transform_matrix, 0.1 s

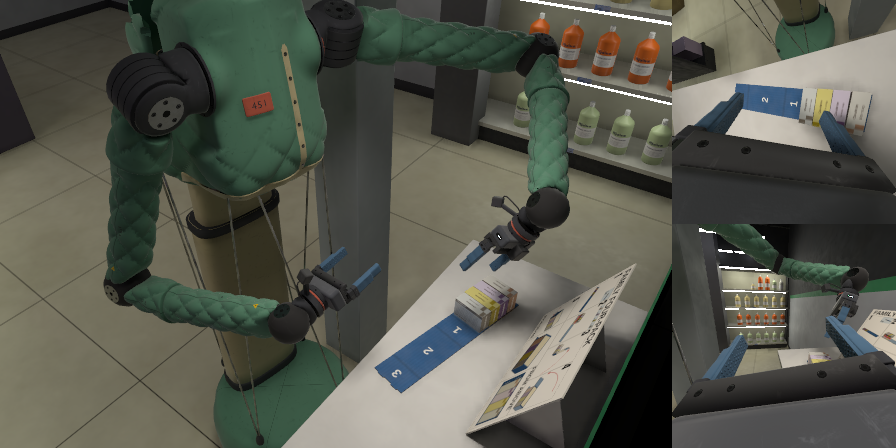R 416 5 1101, -2 97 24, 97 -4 24, 110. L 580 246 1048, -42 -38 -83, 13 87 -47, 106. Base. Camera 1106 -621 1937, -61 50 -62, 66 75 -4
right matrix: -0.243 0.970 -0.015 0.416 -0.232 -0.043 0.972 0.005 0.942 0.240 0.236 1.101; gripper: 0.110
left matrix: -0.899 0.134 -0.418 0.580 0.307 0.873 -0.380 0.246 0.314 -0.469 -0.825 1.048; gripper: 0.106
base: 0.000 0.000 0.000

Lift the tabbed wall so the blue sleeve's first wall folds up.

right matrix: -0.168 0.986 0.003 0.408 -0.227 -0.042 0.973 0.008 0.959 0.163 0.230 1.079
left matrix: -0.875 0.239 -0.422 0.579 0.396 0.853 -0.339 0.235 0.279 -0.464 -0.841 1.046
base: 0.000 0.000 -0.001
